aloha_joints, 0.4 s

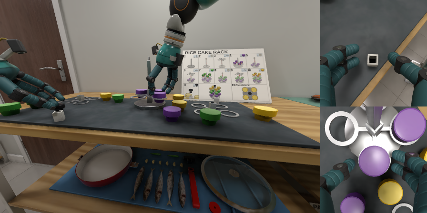R joints 136 51 -114 96 -73 45 -65, 580 -51 82, 28 23 -93, 65 -76 1, 56, tips 0 -38 146, 12 36 147, -12 36 147. L joints 90 98 -80 111 -48 39 -144, 505 253 66, 28 -63 -73, -92 -40 0, 44, tips 0 31 145, 12 -30 146, -12 -30 146. Torso joints 416. Camera 193 -10 142, 95 -10 -30, -11 -99 0
[1.569, 1.702, -1.388, 1.932, -0.836, 0.680, -2.520, 0.35, 0.000, 0.031, 0.145, 0.012, -0.030, 0.146, -0.012, -0.030, 0.146, 2.365, 0.893, -1.998, 1.672, -1.267, 0.783, -1.140, 0.45, 0.000, -0.038, 0.146, 0.012, 0.036, 0.147, -0.012, 0.036, 0.147, 0.416]

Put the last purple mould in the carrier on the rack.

[1.567, 1.700, -1.389, 1.931, -0.836, 0.679, -2.521, 0.35, 0.000, 0.031, 0.145, 0.012, -0.030, 0.146, -0.012, -0.029, 0.146, 2.514, 0.961, -2.055, 1.858, -1.298, 0.801, -0.887, 0.55, 0.000, -0.044, 0.146, 0.012, 0.043, 0.147, -0.012, 0.043, 0.147, 0.417]
